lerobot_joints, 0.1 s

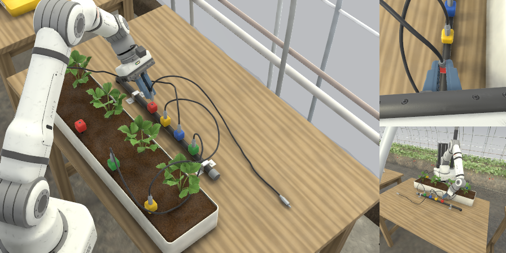R joints 1 49 88 -35 67 138, 606 -128 93, -28 -52 -80, -88 47 0, 10. Torso joints 511. Base. Camera -438 -504 1252, 62 15 -77, 24 -97 1
{"j1.pos": 1.0, "j2.pos": 48.9, "j3.pos": 87.7, "j4.pos": -35.2, "j5.pos": 66.5, "j6.pos": 138.2, "grip.pos": 9, "t1.pos": 510.6, "forward.pos": 0.0, "left.pos": 0.0, "turn_left.pos": 0.0}

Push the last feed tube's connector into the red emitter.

{"j1.pos": 1.0, "j2.pos": 48.8, "j3.pos": 87.7, "j4.pos": -35.2, "j5.pos": 66.5, "j6.pos": 138.2, "grip.pos": 0, "t1.pos": 510.6, "forward.pos": -0.2, "left.pos": 0.0, "turn_left.pos": 0.0}
